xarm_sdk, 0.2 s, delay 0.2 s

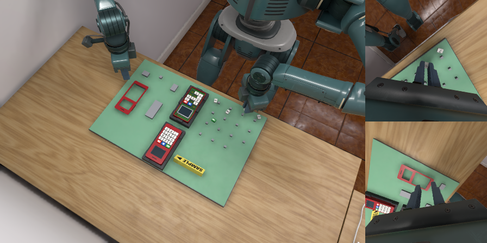R 417 -276 114, 0 0 -100, -77 -64 0, 26. L 300 115 46, 0 0 -100, 78 63 0, 9. Base. Camera 791 139 838, -39 -21 -90, -49 87 1
right.set_servo_cartesian([417.3, -276.4, 114.1, -179.8, -0.2, -50.1])
right.set_gripper_position(203)
left.set_servo_cartesian([299.9, 114.8, 45.5, 179.8, 0.2, 129.1])
left.set_gripper_position(72)
base.move(0.0, 0.0, 0.0)

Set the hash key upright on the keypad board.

right.set_servo_cartesian([417.6, -276.7, 113.8, -179.8, -0.1, -50.1])
left.set_servo_cartesian([315.5, 26.8, 67.1, 180.0, -0.3, 110.8])
left.set_gripper_position(52)
base.move(-0.2, 0.0, 0.0)
